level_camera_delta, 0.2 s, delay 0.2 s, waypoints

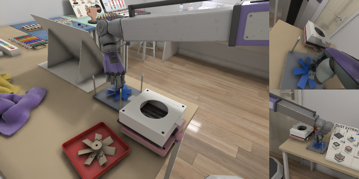R -50 395 577, 0 100 0, 35 0 -94, 18, tips 15 31 121, 24 64 122, 6 63 122, -8 31 77, -18 32 69. Base. Camera 1216, 3 58 81, 100 -5 0

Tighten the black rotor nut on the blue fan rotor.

R501499499500531500485t501513496i499494499m500494497r500499496l502500496
